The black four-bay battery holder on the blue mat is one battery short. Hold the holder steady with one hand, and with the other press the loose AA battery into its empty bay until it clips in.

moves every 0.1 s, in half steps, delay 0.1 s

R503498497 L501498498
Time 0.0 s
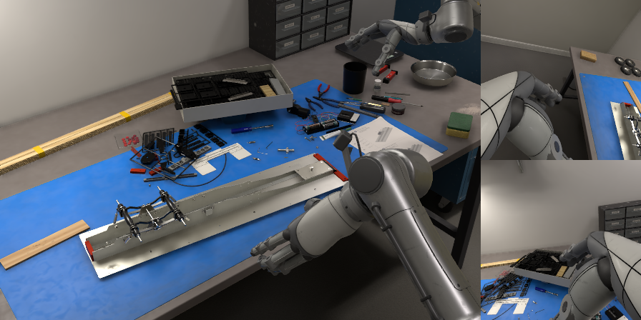C535 R575658586428568485464482591104t509490633i525612635m507613635r489613631e694667598 L515663428465566566568469567104t509510633i525388635m506387635r489387631e584656340

Ri499500500m500498500
Ri497500500m499479498r500489501
R503498500i494500500m498453484r499455493 L504498498
Ri493500499m500442458r499437468
Rm501458454r500446443
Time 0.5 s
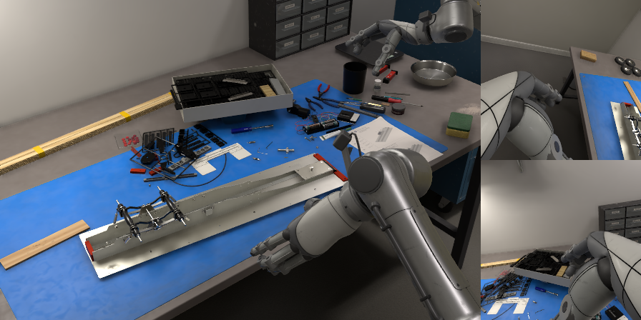C535 R575658586428568485464482591082t509490633i519612635m505565618r488568623e694667598 L515663428465566566568469567104t509510633i525388635m506387635r489387631e584656340

Rm502482467r501475449
Rr501494476
Rm500499493r501499493
Rm500500495r501501497
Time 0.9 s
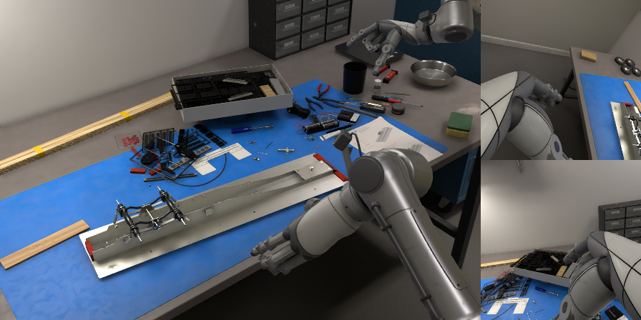C535 R575658586428568485464482591074t509490633i517612634m507547585r489543575e694667598 L515663428465566566568469567104t509510633i525388635m506387635r489387631e584656340

Rm500500496
Rr500501498
R502502501t501505501i500491502 L509502508502502501500
R499510507501500498500t501508501i499488502e494514500 L522508530503506503500
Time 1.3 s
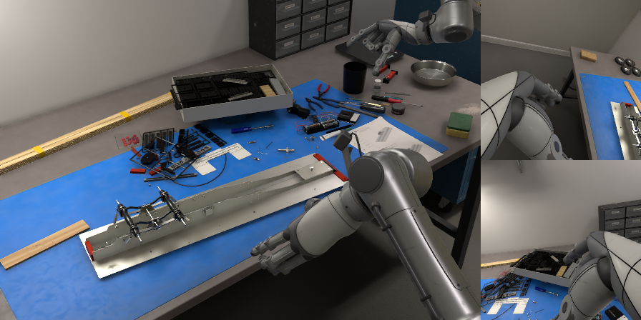C535 R575658586428568485464482591072t509491633i517610634m507547580r489544571e694667598 L516663428465566567568468566104t509510633i525388635m506387635r489387631e584656340

R495522515501500496500t502511500i500486501e486530501 L537518556503510505500
R493532520501500493500t502511500i500489499e476540500 L549524577505514507500
R490538523501502490500t502510499i500490495e472544502 L557528590505516507500
R489540525502502489500t502509496i500490492e476538503 L560530592506518508500
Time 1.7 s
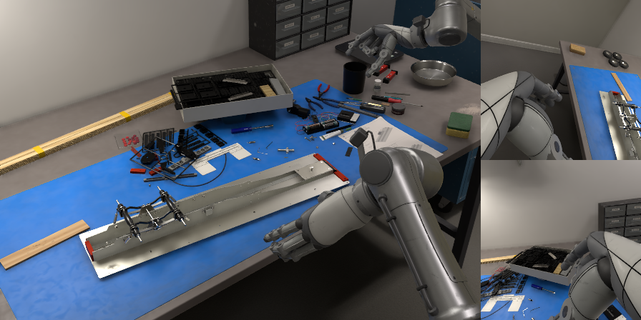C535 R573665590431571486463483591049t511505634i517593634m507547580r489544571e691675598 L525668443469563571575470559104t509510633i525388635m506387635r489387631e580661345

R489540525502502489500t502510493i499490490e482530503 L560532592508520507500
R490538523501500490500t502510490i500491492e477534499 L560532592508520507500
R490538523501500490500t502510492i500496496e479534497 L559530591506520508500
R489540525502502489500t501503496i501497499e483520501 L559530591506520508500
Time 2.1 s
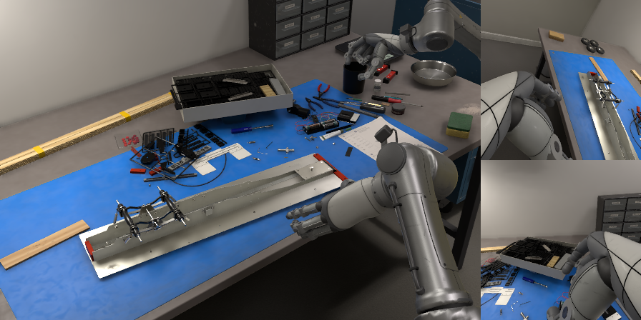C535 R571673595436576486462485591032t514517625i516581624m507547580r489544571e688680597 L536674461475558577583471548104t509510633i525388635m506387635r489387631e577666353

R489540525504502490500t500501498i500498500e492502503 L559532591509520508500
R490538523504502490500e493496505 L559534591509520508500
R490540523502502489500t500502499 L558532592508522509500
R490540523502500489500t501503500 L558532592508522509500
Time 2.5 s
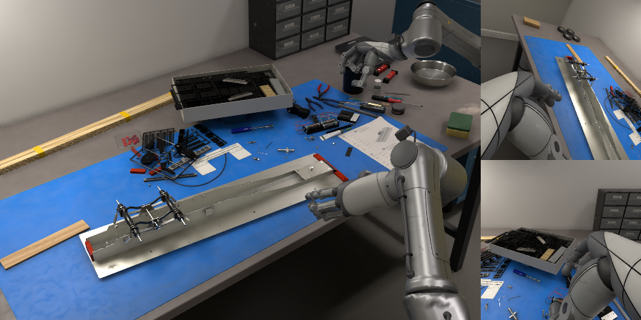C535 R568683601443582488462487592028t515519622i517579623m507547580r489544571e685682598 L549681483484552584591475533104t509510633i525388635m506387635r489387631e573676368

R489540525502500489500i501497499 L558534592508524509500
R490540523502502489500t500499500i501500500 L556534591508524509500
R489540522502502486500t499500500i500499500 L555536590509524511500
R489540522502502486500t500501500i499502500 L556538591509526511500
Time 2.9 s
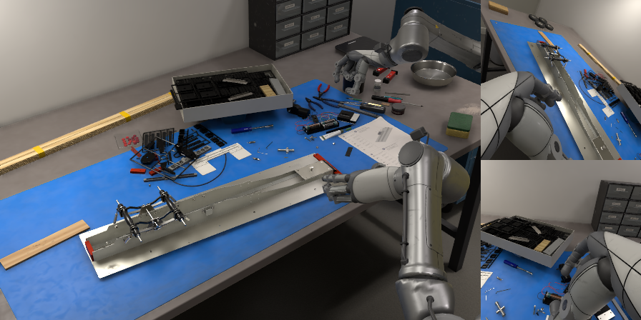C535 R566691606450586489462489592026t515520622i518578623m507547580r489544571e684681599 L560688500494547588596479518104t509510633i525388635m506387635r489387631e572681378

R489540522502502486500i499501500 L553538591511528512500
R489540522503502487500 L552538590511528512500
R489540522503500487500 L552540590511530512500
R490540521502500486500 L550542589511532512500
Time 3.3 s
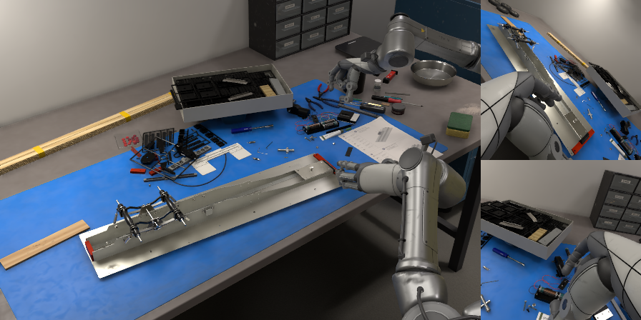C535 R564701611459591491462492592025t515522622i517579623m507547580r489544571e680679601 L571695520508541591599487497104t509510633i525388635m506387635r489387631e573689390

R490540521503502484500 L546544587511534515500
R489540519502502483500 L543544582512534516500
R489540519503502481500 L538542575514534515500
R490540518503502481500e463492513 L533542569512534513500e510512546
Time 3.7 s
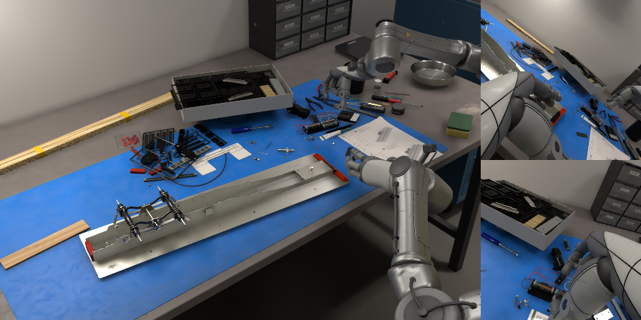C535 R561710616470595492462496592025t515522622i517579623m507547580r489544571e674676604 L582704539526535590596499472104t509510633i525388635m506387635r489387631e576694400

R490536515504502483500 L527540563511534515500e508506546
R490534515502502483500e461480514 L521538555511534515500e503494548
R492530512503502484500e464468514 L516536546511528512500e503492545
R495520506502500489500e472474510 L511536539508516507500e513510543
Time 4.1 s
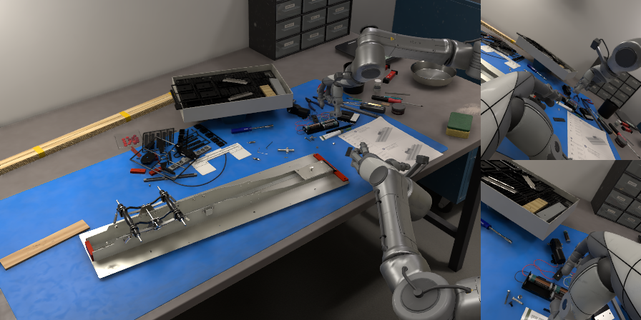C535 R559718620482598494462499593025t515522622i517579623m507547580r489544571e667673606 L588713552545532584586511450104t509510633i525388635m506387635r489387631e577695410

R499510502501500493500 L509530529e518520534
L505514512e511514518
Le503502505
L500498497
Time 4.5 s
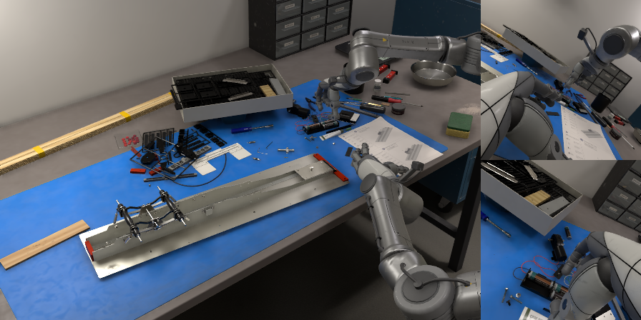C535 R559721620487599495463500593025t515522622i517579623m507547580r489544571e663670608 L590718557548530582583514446104t509510633i525388635m506387635r489387631e580698416

hold
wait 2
L503496497
R503496497
hold
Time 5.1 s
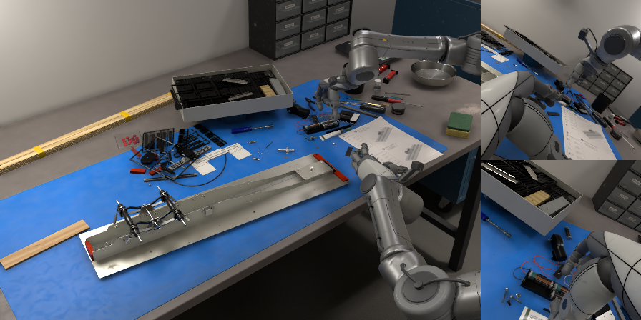C535 R559721620487599495463500593025t515522622i517579623m507547580r489544571e663670608 L590717557548530582583514447104t509510633i525388635m506387635r489387631e580697416

hold
hold
R495510503
R488524508
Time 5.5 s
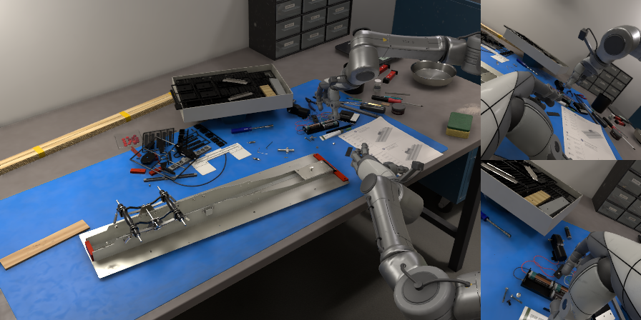C535 R559721620487599495463500593025t515522622i517579623m507547580r489544571e663670608 L590717556548530582583514447104t509510633i525388635m506387635r489387631e580697416

R484534510501498498500
R484538510
R485540508
R489540506
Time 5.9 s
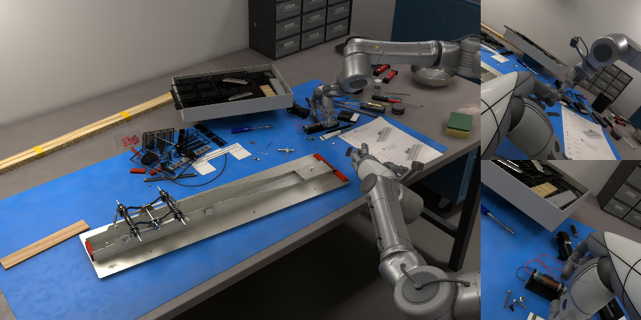C535 R555729623488599495462500592025t515522622i517579623m507547580r489544571e660671608 L590717557548531582583514447104t509510633i525388635m506387635r489387631e580697416

R495530503e491526495
R499518502
R501508498
hold
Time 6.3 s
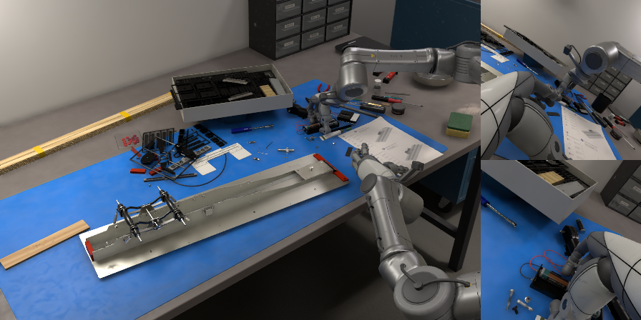C535 R554735623488599495462500592025t515522622i517579623m507547580r489544571e658676607 L590717557548531582583514447104t509510633i525388635m506387635r489387631e580698416

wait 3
Rt500502500i500499500
R501498498t501505500i501495500
Rt501508500i501492500
Rt500501500i500499500
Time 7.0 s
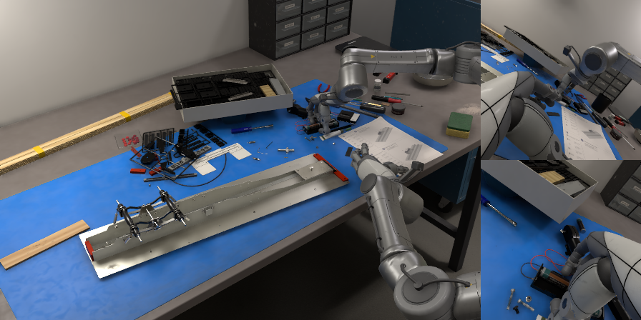C535 R554735623488599495462500592021t515525622i517576623m507547580r489544571e658676607 L590717556548530582583514447104t509510633i525388635m506387635r489387631e580697416

Rt500504499i500497499m500500499r500500499
Rt500508498i501493497m500500497r500500497
Rt501514497i502487496m500500496r500500497
Rt501512497r500500497
Rt501512497i502488496m500500497r500500497
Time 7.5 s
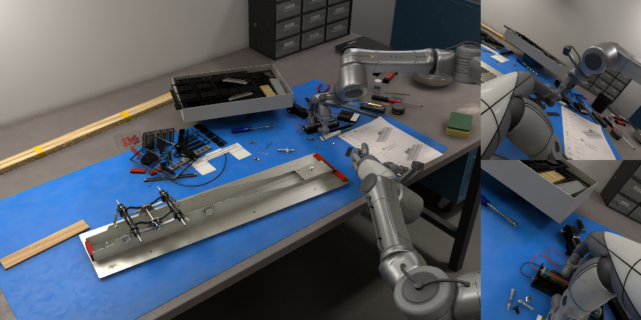C535 R554735623488599495462500592014t516529622i518572622m507547577r489544568e658676607 L590717557548530582583514447104t509510633i525388635m506387635r489387631e580697416

R501496498t501512497m500500497r500500497
R501492498t501512497m500500497r500500497
R501486498t501512497m500500497r500501497
R503480500t501512496m500500497r500501497
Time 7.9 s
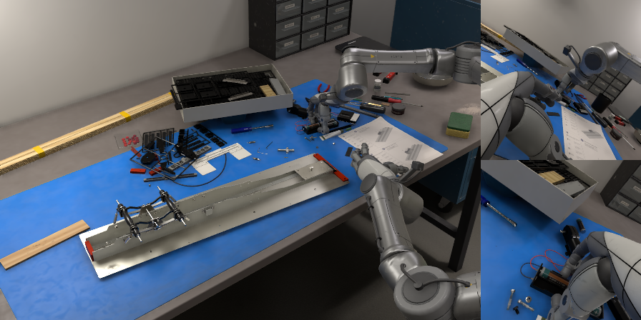C535 R554735623488599495462500592014t516529622i518572623m507547574r489544565e657676607 L590717557548530582583514447104t509510633i525388635m506387635r489387631e580697416

R504476498t501512496m500500497r500501497
R503474497t501512496m500500497
R501482498t501512497m500501497r500501498
Rt501512497i502489496
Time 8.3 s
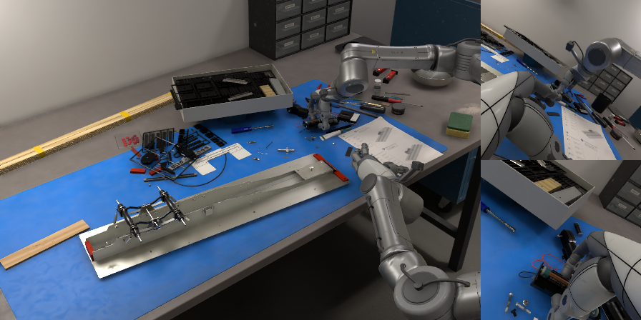C535 R554731623487599495462500592014t516529622i518572623m507547570r489545562e658673608 L590717557548530582583514447104t509510633i525388635m506387635r489387631e580697416

Rt501512497m500501499r500502499
Rt501512497
R503496497t501512497
Rt501512497
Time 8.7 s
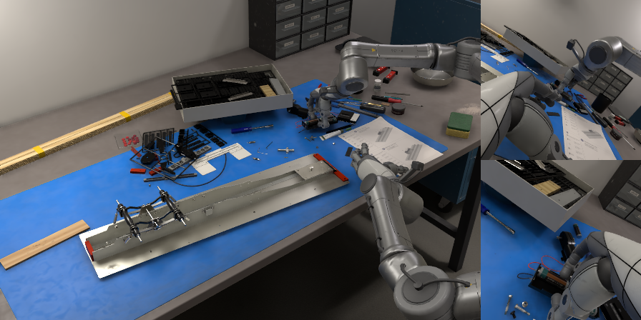C535 R554730623488599495462500592014t516530622i518572623m507548568r489547560e658673608 L590717557548530582583514447104t509510633i525388635m506387635r489387631e580697416

Rt501512496
Rt501512496
Rt501511496
R504490495500504500500t501511496
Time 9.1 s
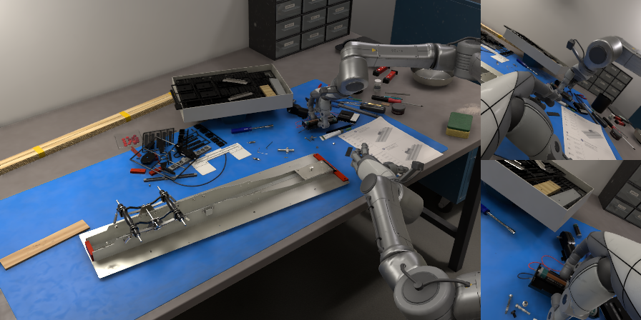C535 R554730623488599495462500592014t516530622i518572623m507548568r489547560e658673608 L590717557548530582583514447104t509510633i525388635m506387635r489387631e580697416

R508482491500510500500t501511496
R512478484500520500500t501511496
R513482479500530500500t501511497
R513486476500536500500t501511497
